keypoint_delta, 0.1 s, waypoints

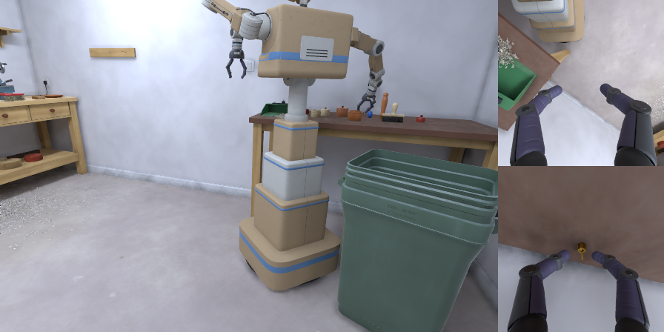R 850 230 2029, -4 89 45, -100 0 -8, 34, tips 0 -26 146, 0 25 146. L -75 2 1714, -1 100 -1, -90 -1 -43, 60, tips 0 39 146, 0 -38 147. Base. Camera 1116, 1 32 95, 100 -2 0

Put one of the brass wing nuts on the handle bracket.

R500509498494500502503500502t500500500i500500500 L499500499497500499505500503t500500500i500500500 B500500500
